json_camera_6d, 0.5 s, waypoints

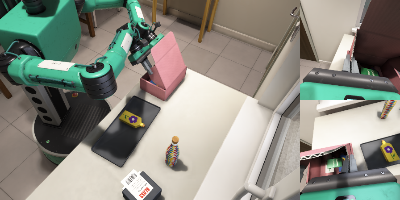R 4 -137 1088, 52 77 37, -58 64 -51, 2. L 115 -244 1212, 79 61 -5, -53 64 -55, 3. Base. Camera 1651, 2 -62 -78
{"right": {"position": [0.004, -0.137, 1.088], "rotation": [0.628, -0.052, -0.776, -0.576, 0.639, -0.509], "gripper": 0.002}, "left": {"position": [0.115, -0.244, 1.212], "rotation": [0.303, -0.462, -0.833, -0.532, 0.643, -0.550], "gripper": 0.003}, "base": [0.000, 0.000, 0.000]}

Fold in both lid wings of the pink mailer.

{"right": {"position": [-0.005, -0.132, 1.101], "rotation": [0.539, -0.159, -0.827, -0.579, 0.644, -0.501], "gripper": 0.004}, "left": {"position": [0.112, -0.239, 1.227], "rotation": [0.191, -0.539, -0.821, -0.522, 0.652, -0.550], "gripper": 0.004}, "base": [0.000, 0.000, 0.000]}
